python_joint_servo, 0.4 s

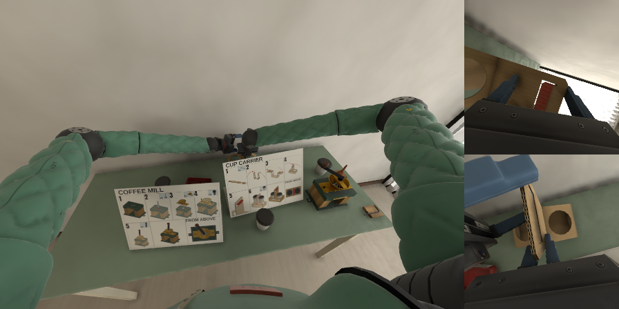R joints 87 44 -113 109 -130 60 81, 792 -184 153, 44 0 -90, 0 -100 0, 14. L joints 79 22 -111 85 59 10 -69, 856 -175 184, 31 -91 -29, 10 -27 96, 90. Torso joints 837. Base. Camera 149 -14 799, 70 -10 -70, -14 -99 0
right.servo_j([1.515, 0.764, -1.974, 1.903, -2.272, 1.045, 1.416])
right.gripper.move(0.014)
left.servo_j([1.382, 0.382, -1.945, 1.483, 1.023, 0.176, -1.209])
left.gripper.move(0.090)
torso.move(0.837)
base.move(0.000, 0.000, 0.000)

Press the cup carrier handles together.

right.servo_j([1.492, 0.758, -1.973, 1.888, -2.292, 1.035, 1.421])
left.servo_j([1.345, 0.370, -1.942, 1.450, 1.003, 0.193, -1.216])
